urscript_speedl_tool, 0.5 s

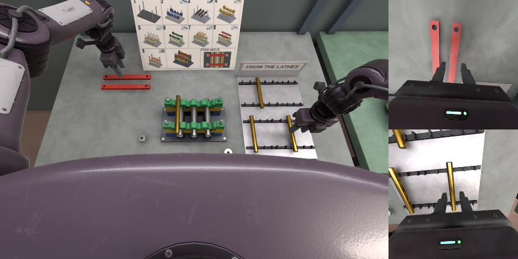R 380 612 246, 0 100 0, 100 0 1, 30. L -314 620 524, 0 100 0, -1 0 100, 38. Base. Head 0 68. Camera 670, 0 93 37, 100 0 0

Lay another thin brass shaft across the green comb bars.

speedl(in_tool([0.000, -0.005, 0.000, 0.00, 0.00, 0.00]), a=5) # right
rq_move(185) # right
speedl(in_tool([0.000, 0.000, 0.000, 0.00, 0.00, 0.00]), a=5) # left
rq_move(168) # left
set_base([0.000, 0.000, 0.000])
set_head([0.00, 0.00])
